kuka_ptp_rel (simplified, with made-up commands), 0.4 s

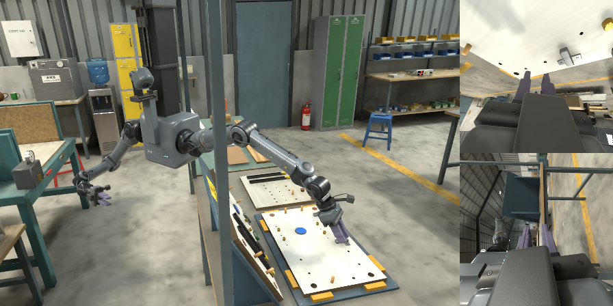R joints 7 44 -19 112 -56 34 110, 380 -85 45, 0 100 0, 20 0 -98, 24. L joints -17 118 -81 57 5 29 14, 84 994 95, -2 51 -86, -100 -6 -1, 25. Torso joints 289. Base. Camera 1062 1237 821, -73 -57 -37, -60 80 -4

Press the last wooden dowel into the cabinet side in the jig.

R: PTP_REL {A1 -0.02, A2 0.03, A3 0.07, A4 0.07, A5 0.00, A6 0.00, A7 0.08}
L: PTP_REL {A1 2.40, A2 3.81, A3 -4.91, A4 8.87, A5 -6.66, A6 -0.76, A7 9.27}
